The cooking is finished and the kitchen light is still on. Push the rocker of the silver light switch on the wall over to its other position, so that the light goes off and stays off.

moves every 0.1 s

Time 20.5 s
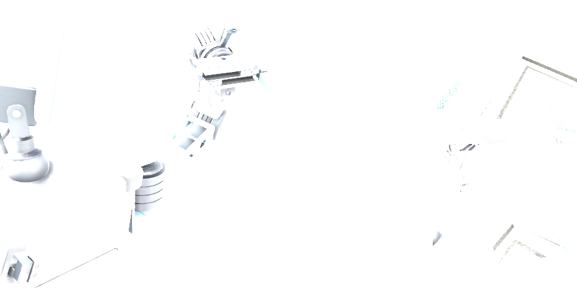C521 R451577375555530578575523438110e401633316 L514565460538533414408503461110e492605558

L500500500500500500460
L507503505501497501460
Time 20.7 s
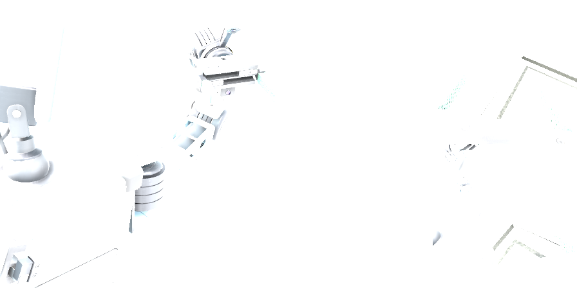C521 R451577375555530578575523438110e401633316 L514565460539533414408503460096e492605558

L518508512502493502460
L528513519502489503460
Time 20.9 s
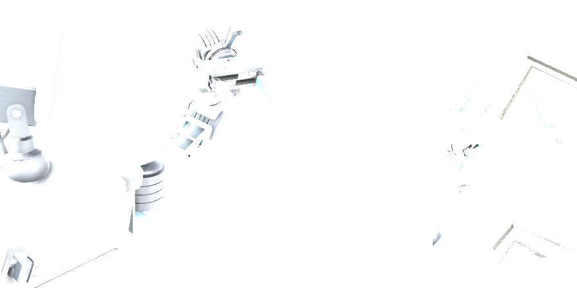C521 R451577374555530578575523438110e401633316 L519567464543535417411502454067e490606559

L535516524502486503460
L539517527503484504460
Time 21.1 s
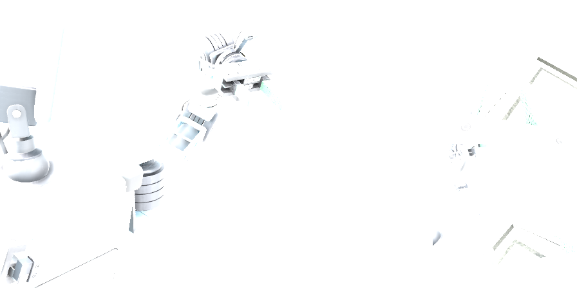C521 R451577375555530578575523438110e401633316 L527571469551538423417500445039e485607561

L539517528504484504460
L539517529504484504469
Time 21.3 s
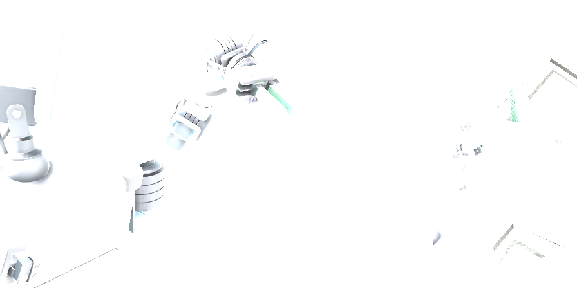C521 R451577375555530578575523438110e401633316 L535574476559542431424499435010e481607563

L539517529503484504500
L538517528503484504500
